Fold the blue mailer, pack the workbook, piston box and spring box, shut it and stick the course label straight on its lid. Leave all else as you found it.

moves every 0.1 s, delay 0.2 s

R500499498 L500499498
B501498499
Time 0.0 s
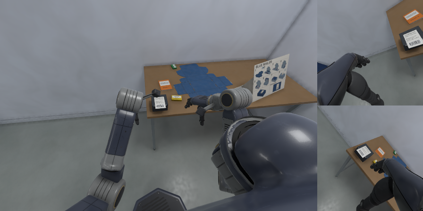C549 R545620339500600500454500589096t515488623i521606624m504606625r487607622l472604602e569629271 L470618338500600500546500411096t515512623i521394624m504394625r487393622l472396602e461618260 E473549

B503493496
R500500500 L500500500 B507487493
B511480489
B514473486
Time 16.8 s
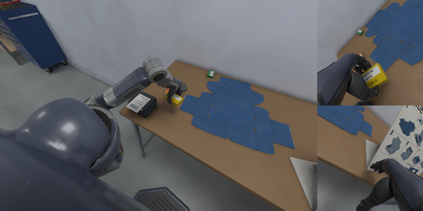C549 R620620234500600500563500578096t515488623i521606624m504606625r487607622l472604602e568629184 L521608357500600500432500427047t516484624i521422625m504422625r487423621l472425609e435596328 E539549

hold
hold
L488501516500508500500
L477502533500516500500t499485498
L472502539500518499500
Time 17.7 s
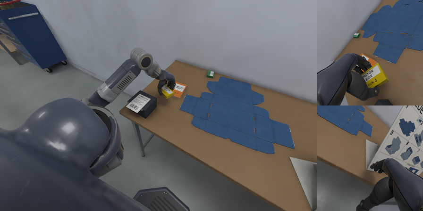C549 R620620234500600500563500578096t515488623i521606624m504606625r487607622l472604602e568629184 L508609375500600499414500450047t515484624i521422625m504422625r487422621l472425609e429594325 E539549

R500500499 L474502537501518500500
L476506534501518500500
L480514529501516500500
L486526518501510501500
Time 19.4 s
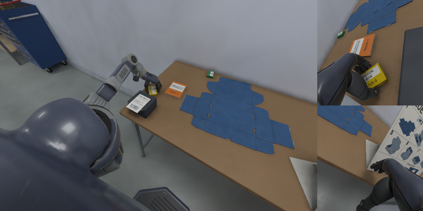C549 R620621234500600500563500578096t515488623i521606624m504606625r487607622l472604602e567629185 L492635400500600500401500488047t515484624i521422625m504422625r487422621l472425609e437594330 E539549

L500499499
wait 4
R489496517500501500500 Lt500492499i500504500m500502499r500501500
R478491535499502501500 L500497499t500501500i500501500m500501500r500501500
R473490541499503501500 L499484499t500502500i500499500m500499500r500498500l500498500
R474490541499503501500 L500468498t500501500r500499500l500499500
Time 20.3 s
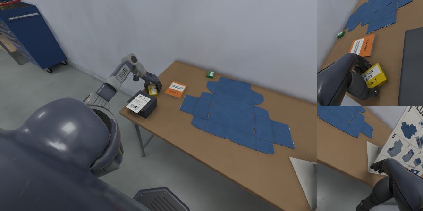C549 R615619242499600499564501577096t515488623i521606624m504606625r487607622l472604602e571628186 L492635399500600500401500488048t515485625i521422626m504422625r487422621l472425609e437594330 E539549

R478491542500503501500 L505462496499499500500t500501500i500498500m500498500r500497500l500497500
R483492543500503501500e544483524 L512464493499497501500t500502500i500497500m500497500r500497500l500497500
R493495546498502502500e544479530 L524476487498492503500t500511500i500489500m500489500r500488500l501487500
R503497547498501502500e537477536 L535489482497487505500t500518500i500481500m500481500r500481500l501482497
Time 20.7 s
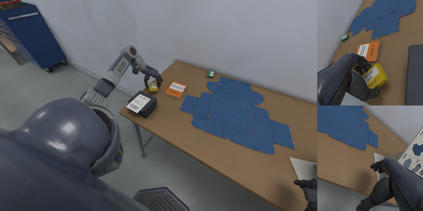C549 R605615261498600497567504574096t515488623i521606624m504606625r487607622l472604602e589623194 L494620398499600499401499485053t515487625i521420625m504420625r487420621l472422609e436589332 E539549

R513500546498501503500e529480534 L543497479497485506500t500521499i500480500m500478500r500479500l501481494e509498506
R520502544498501504500e523480531 L545499477497485507500t500516498m500483500l500486493e513496508
R524502543498501504500 L544499477497485507500i500494499r500493500e519495510
R525502542498500503500 L544500478497485506500i500497499r500496500l498492496e524494512
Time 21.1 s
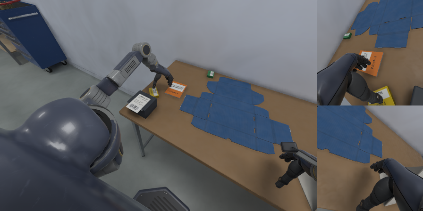C549 R611615285492599492569511572096t515488623i521606624m504606625r487607622l472604602e603613209 L513617388489599493408487463096t515511624i521397625m504395626r487397622l473402605e439587334 E539549

R525503542498500503500 L545501478497485506500e528492513
R525503542498501503500 L545500477497485506500
R526503542498501502500 L544500477498484506500i500499500
R525503542497500503500 L540500479498485506500
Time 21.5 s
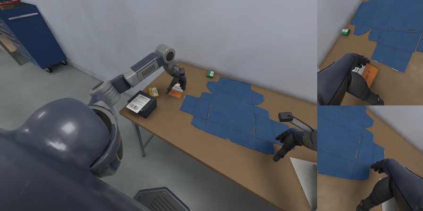C549 R621616304487598487569518570096t515488623i521606624m504606625r487607622l472604602e609603223 L533618378482597485421477443096t515512623i521395624m504393626r487393622l472396602e451584340 E539549

R525503542497500503500 L525500487498491503500
R525503541498501502500
R523503538499501502500
R521502535499501502500 L498499499
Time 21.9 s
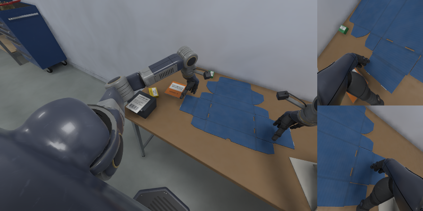C549 R630617321483597482568525569096t515488623i521606624m504606625r487607622l472604602e609590240 L542618374480596481429472435096t515512623i521394624m504393626r487393622l472396602e462582342 E539549

R516502525499500501500
R508502510500500500500
R504501499
hold
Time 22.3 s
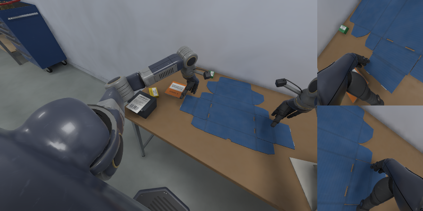C549 R636618332480596480568528568096t515488623i521606624m504606625r487607622l472604602e605580251 L542618374480596481429472435096t515512623i521394624m504393626r487393622l472396602e462582342 E539549

hold
hold
hold
R499500498
hold
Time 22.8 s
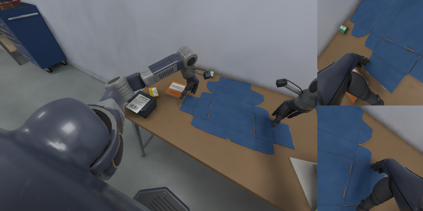C549 R637618332481596480568527568096t515488623i521606624m504606625r487607622l472604602e606581251 L542618374480596481429472436096t515512623i521394624m504393626r487393622l472396602e462582342 E539549

hold
hold
Lt505497501i500498499
Lt532479502i501487494m500492498r500497499
Lt556448490i503477488m500482495r499488496l498496497
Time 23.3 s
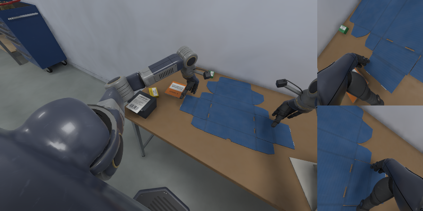C549 R637618332481596480568527568096t515488623i521606624m504606625r487607622l472604602e606581251 L542618374480596481429472436096t516512623i521394624m504393626r487393622l472396602e462582342 E539549

Lt554421470i505466476m500467487r497473486l495493495
Lt519411454i504475480m501463480r496472484l491486488
Lt486430460m501478487r497477483l491485487
Lm500489491r498487488l493488488
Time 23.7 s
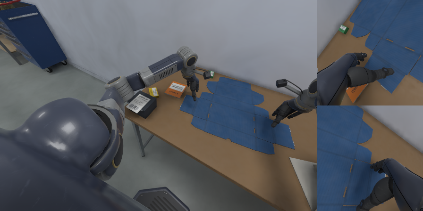C549 R637618332481596480568527568096t515488623i521606624m504606625r487607622l472604602e606581251 L542618374480596481429472436048t577422590i526363604m504355610r484365607l466388597e462582342 E539549

Lt485486492i501495495m500495494l496494494
Lt492496499m500495495r499497496l498497497
Rt505503501i500503499 Lt497499500l499500499
Rt534524502i501513494m500508499r500503499 Li500497496l500500499
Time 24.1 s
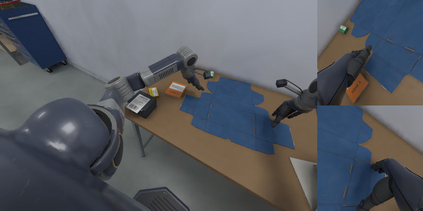C549 R637618332481596480568527568096t515488623i521606624m504606625r487607622l472604602e606581251 L542618374480596481429472436029t557397575i526359601m504348603r483356598l461379588e462582342 E539549

Rt557554489i503522488m500522495r499512496l498504497 Lt500499499i500497496l500501500
Rt553580469i505532477m500535486r497525488l494507495 Ll499496495
Rt516588453i505526479m500532484r496528484l491513489 Li501496495l499495494
Rt485567461i503515486m501520486r497520486l490516486
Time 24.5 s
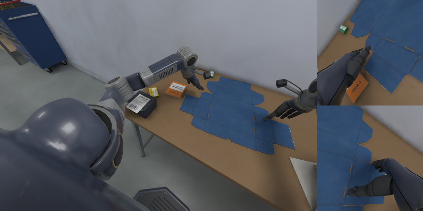C549 R637618332481596480568527568068t578551606i525633608m504635617r486625614l469607601e606581251 L542618374480596481429472436029t556396574i526358599m504346602r482355597l461381590e462582342 E539549

Rm501510491r498510491l494511489 Lt501501500i500498497
Rt488513492i500503496m500507493r499506493 Li500498497
Rt493504499i500502497r499506493l499503496 Lt500500501
Rm500503497l498505494 Li500498498l500501501 E492500
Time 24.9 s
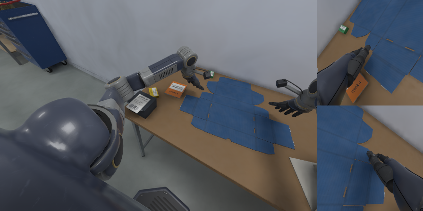C549 R637618332481596480568527568030t559602575i527642599m505650605r483640602l462618591e606581251 L542618374480596481429472436029t556396574i527357598m504346602r482355597l460379588e462582342 E539549

Rt497502499 Ll500498497 E469499
Rt501500499 Li500498497 E436499
E404498
R500499498t501500500l500499500 Li501500500 E383498
